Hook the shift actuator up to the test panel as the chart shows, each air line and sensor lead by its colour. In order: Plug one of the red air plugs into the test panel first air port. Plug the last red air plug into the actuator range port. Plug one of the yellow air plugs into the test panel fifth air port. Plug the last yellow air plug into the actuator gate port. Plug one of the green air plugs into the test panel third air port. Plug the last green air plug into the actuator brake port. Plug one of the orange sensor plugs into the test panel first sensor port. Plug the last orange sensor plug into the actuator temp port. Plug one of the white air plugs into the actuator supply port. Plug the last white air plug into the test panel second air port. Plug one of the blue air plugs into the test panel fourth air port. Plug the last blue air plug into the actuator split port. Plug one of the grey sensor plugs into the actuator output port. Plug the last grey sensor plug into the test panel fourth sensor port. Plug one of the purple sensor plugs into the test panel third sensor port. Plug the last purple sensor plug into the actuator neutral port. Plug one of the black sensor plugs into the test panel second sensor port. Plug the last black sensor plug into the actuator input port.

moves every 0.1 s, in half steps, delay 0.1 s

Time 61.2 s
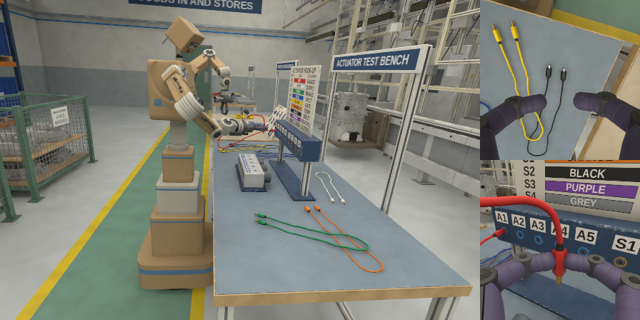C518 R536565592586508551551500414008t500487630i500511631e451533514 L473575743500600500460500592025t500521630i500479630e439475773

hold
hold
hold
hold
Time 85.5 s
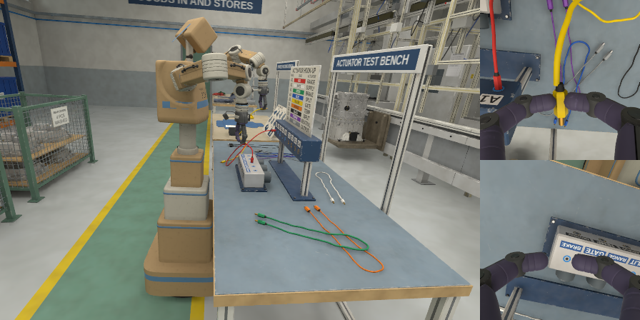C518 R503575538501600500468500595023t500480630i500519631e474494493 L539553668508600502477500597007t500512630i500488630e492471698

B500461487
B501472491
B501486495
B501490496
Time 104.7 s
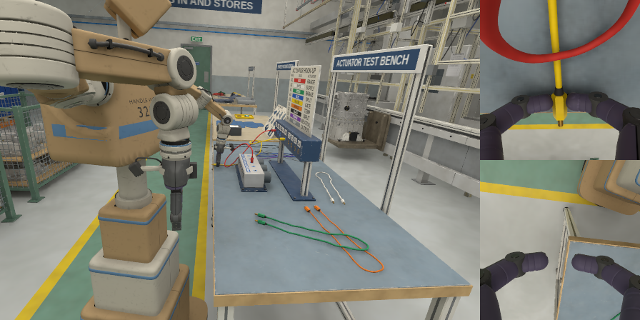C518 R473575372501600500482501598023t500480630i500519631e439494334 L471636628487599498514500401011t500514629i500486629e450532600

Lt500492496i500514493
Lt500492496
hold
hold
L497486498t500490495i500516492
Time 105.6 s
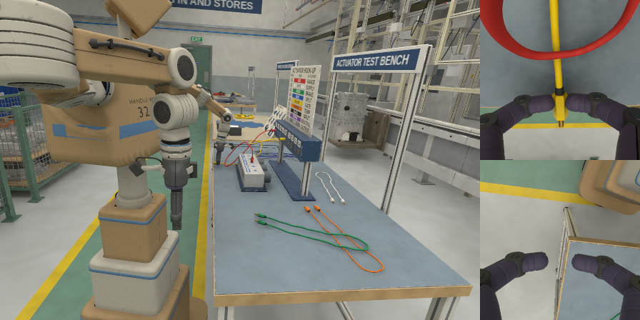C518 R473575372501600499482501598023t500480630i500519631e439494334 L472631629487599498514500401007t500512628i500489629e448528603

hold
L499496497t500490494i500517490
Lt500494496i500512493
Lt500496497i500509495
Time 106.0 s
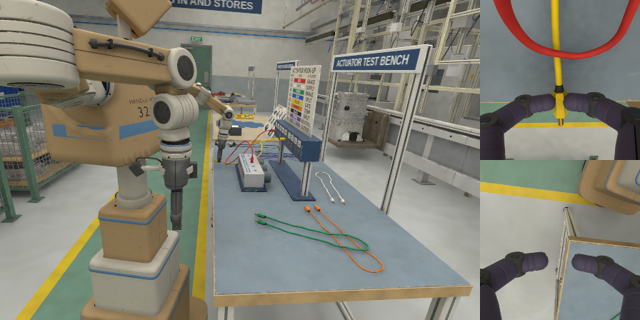C518 R473575372501600500482501598023t500480630i500519631e439494334 L473629629487599498514500401007t500511629i500488630e448527603

hold
B499508500
B498521500
B497535500
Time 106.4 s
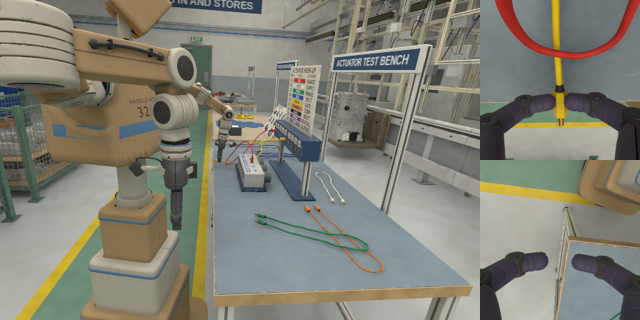C518 R473576373501600500482500598023t500480630i500519631e439494338 L473628630487599498514500401007t500512629i500488630e448527607

B497544500
L499502506 B496548500
B496545501
B497539501
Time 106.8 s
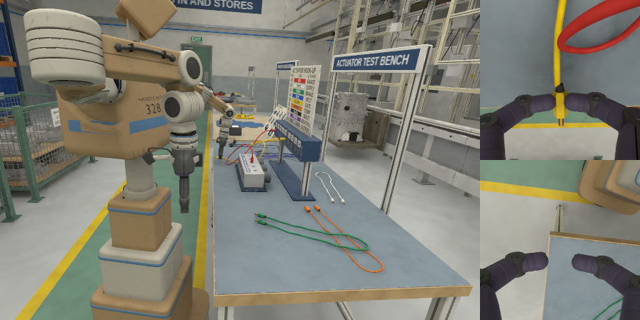C518 R474575391501600499481501598023t500480630i500519631e440494352 L474629648487599498514499401007t500512629i500488630e449527621

B498526500
hold
hold
hold
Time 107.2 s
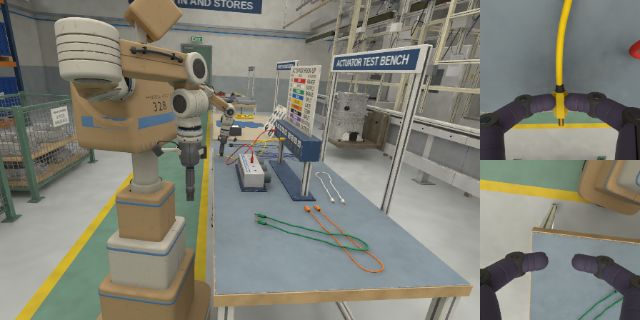C518 R474575402501600499481501598023t500480630i500519631e439495363 L474629659487599498514499401007t500512629i500488630e448527633

hold
hold
hold
hold
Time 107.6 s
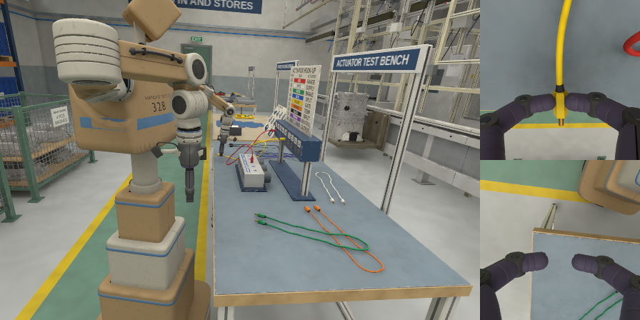C518 R474575402501600499482501598023t500480630i500519631e440494364 L474629659487599498514500401008t500512629i500488630e449527632

hold
hold
hold
L498490499
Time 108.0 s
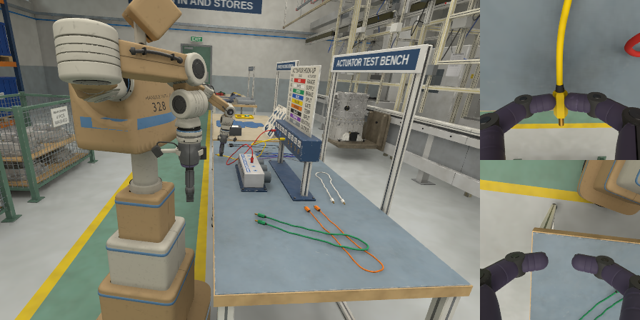C518 R474575402501600500482501598023t500480630i500519631e440494364 L474629659487599498514500401008t500512630i500488630e449527632

L510458499
L522422498
L530396496t500494497i500510494
L537386491t500493496i500512493
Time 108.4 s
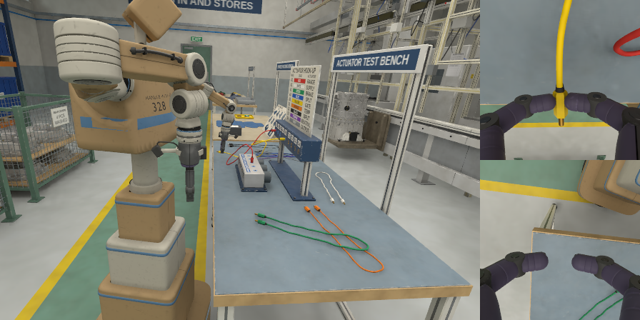C518 R474575402501600499482501598023t500480630i500519631e440494364 L476621659487599498514500401008t500512630i500488630e448523634

L538404489t500491495i500514491e522464494
L533428491502502501500t500490494i500515490e527462492
L532440493t500489493i500517488e532458488
L540438498505504498500t500488492i500519487e536456486
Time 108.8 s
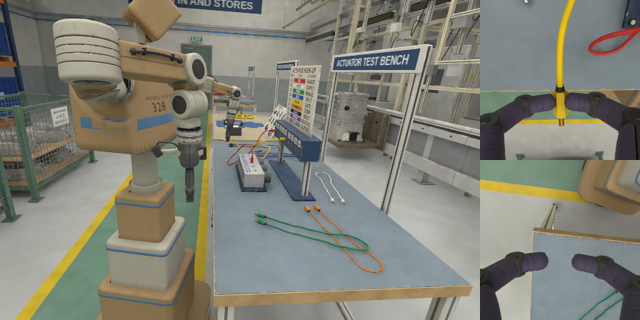C518 R474575402501600499482501598023t500480630i500519631e440494364 L484602657487599498513500401007t500512630i500488630e451514634

L568434506511510488500t500489493i500517489e531462486
L591434506519516479500t500488492i500519487
L605442497521520471500
L608452483518520464500
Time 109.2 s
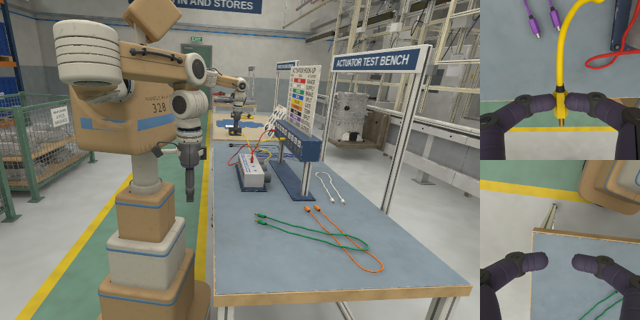C518 R474575402501600500482501598023t500480630i500519631e440495364 L501587658498600508505508400007t500512630i500489630e456506632

L595466467512518463500
L580474456507516463500
L564480456504514465500
L542484462502508471500
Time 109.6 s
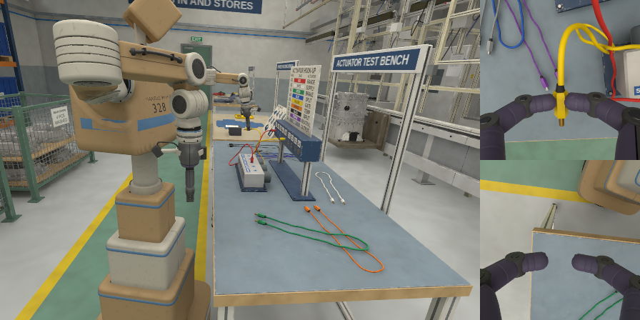C518 R474575402501600500482501598023t500480630i500519631e440495364 L520582653522596515496516401007t500512630i500489630e453507633

L529488466499506477500
L523488467497504477500
L524486465496504479500
L522490464497504480500
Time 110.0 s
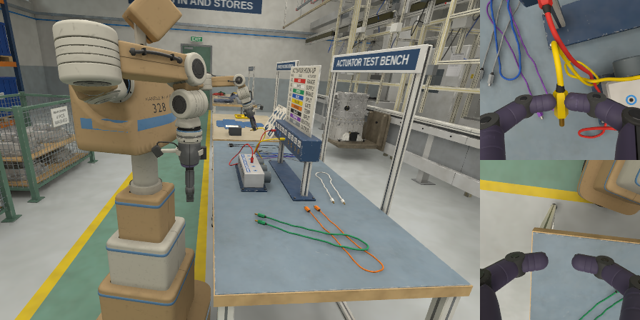C518 R474575402501600500482501598023t500480630i500519631e440495364 L529579645541590513494517402007t500512630i500489630e447517635

L526488455497506477500
L525486448494504474500
L523486444492502470500
L521486443492502470500e473564487
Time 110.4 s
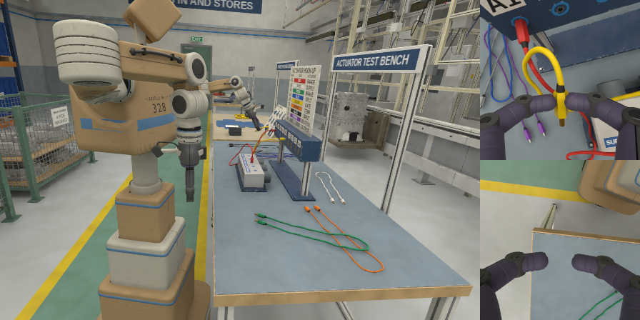C518 R474575402501600500482500598023t500480630i500519631e440495364 L535577635556583509494515401007t500512630i500489630e443528635

L524480422491502463500t500490493i500515491e471584474
L527476396488500452500t500491494i500513492e465608457
L525474383486498448500e460616445
L521472378486496448500t500490493i500515491
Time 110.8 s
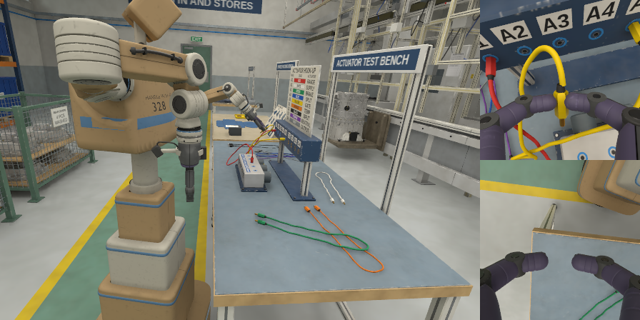C518 R474575402500600500482501598023t500480630i500519631e440494364 L541573617577564503497508400007t500512630i500489630e436547627

L514478370487494449500t500488493i500516490
L506488368490494453500t500487491i500518488
L488516380491494456500
L465548400494490458500
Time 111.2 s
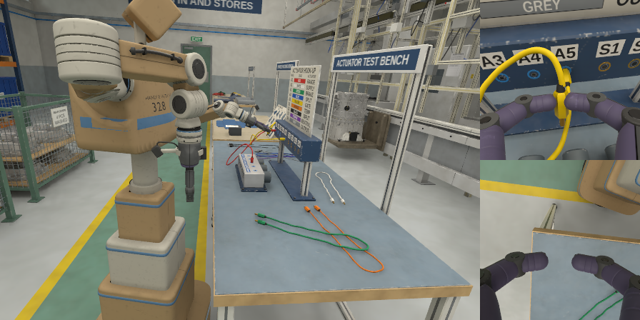C518 R474575402501600500482501598023t500480630i500519631e440494364 L544570590593535502502499400007t500512630i500489630e425572602

L443574426499488461500
L429586451503490463500
L430590465504492468500e429500439
L441588471508496474500
